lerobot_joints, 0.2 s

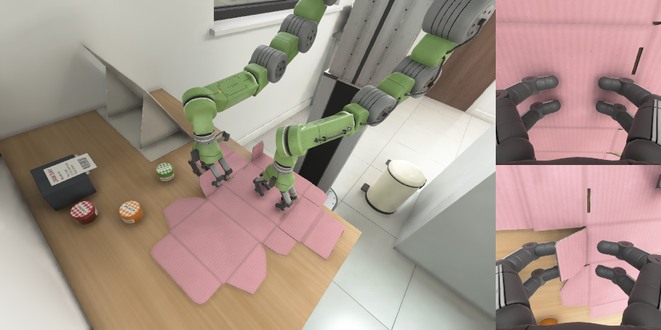R joints -1 34 22 35 155 110 56, 639 -142 42, 1 19 -98, 1 98 19, 46, tips 19 -31 130, 18 31 131, -18 31 131, -18 -31 131. L joints -20 6 48 36 145 109 74, 534 35 1, 1 -1 -100, 1 100 -1, 47, tips 18 31 131, 18 -32 131, -18 -31 131, -18 32 131. Torso joints 736. Base. Camera 981 202 619, -59 -37 -72, -63 77 11
{"right_j1.pos": -0.8, "right_j2.pos": 33.8, "right_j3.pos": 22.1, "right_j4.pos": 35.3, "right_j5.pos": 155.2, "right_j6.pos": 110.3, "right_j7.pos": 56.0, "right_grip.pos": 36, "right_thumb_x.pos": 18.5, "right_thumb_y.pos": -31.3, "right_thumb_z.pos": 130.5, "right_index_x.pos": 18.4, "right_index_y.pos": 30.5, "right_index_z.pos": 130.5, "right_middle_x.pos": -18.4, "right_middle_y.pos": 30.5, "right_middle_z.pos": 130.5, "right_ring_x.pos": -18.4, "right_ring_y.pos": -31.2, "right_ring_z.pos": 130.8, "left_j1.pos": -19.5, "left_j2.pos": 5.9, "left_j3.pos": 48.4, "left_j4.pos": 36.0, "left_j5.pos": 145.2, "left_j6.pos": 108.9, "left_j7.pos": 74.0, "left_grip.pos": 37, "left_thumb_x.pos": 18.3, "left_thumb_y.pos": 31.0, "left_thumb_z.pos": 130.7, "left_index_x.pos": 18.4, "left_index_y.pos": -32.0, "left_index_z.pos": 130.5, "left_middle_x.pos": -18.4, "left_middle_y.pos": -31.4, "left_middle_z.pos": 130.8, "left_ring_x.pos": -18.4, "left_ring_y.pos": 32.2, "left_ring_z.pos": 130.6, "t1.pos": 735.6, "forward.pos": 0.0, "left.pos": 0.0, "turn_left.pos": 0.0}

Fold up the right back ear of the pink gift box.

{"right_j1.pos": -2.6, "right_j2.pos": 35.1, "right_j3.pos": 21.4, "right_j4.pos": 34.7, "right_j5.pos": 155.2, "right_j6.pos": 110.4, "right_j7.pos": 57.7, "right_grip.pos": 36, "right_thumb_x.pos": 18.5, "right_thumb_y.pos": -30.6, "right_thumb_z.pos": 130.1, "right_index_x.pos": 18.4, "right_index_y.pos": 30.7, "right_index_z.pos": 130.6, "right_middle_x.pos": -18.4, "right_middle_y.pos": 30.7, "right_middle_z.pos": 130.6, "right_ring_x.pos": -18.4, "right_ring_y.pos": -30.5, "right_ring_z.pos": 130.8, "left_j1.pos": -19.5, "left_j2.pos": 6.8, "left_j3.pos": 46.0, "left_j4.pos": 35.2, "left_j5.pos": 146.4, "left_j6.pos": 106.6, "left_j7.pos": 75.2, "left_grip.pos": 44, "left_thumb_x.pos": 18.0, "left_thumb_y.pos": 32.6, "left_thumb_z.pos": 132.7, "left_index_x.pos": 18.4, "left_index_y.pos": -39.0, "left_index_z.pos": 135.5, "left_middle_x.pos": -18.4, "left_middle_y.pos": -31.4, "left_middle_z.pos": 131.8, "left_ring_x.pos": -18.4, "left_ring_y.pos": 33.2, "left_ring_z.pos": 134.6, "t1.pos": 734.5, "forward.pos": 0.0, "left.pos": 0.1, "turn_left.pos": 0.0}
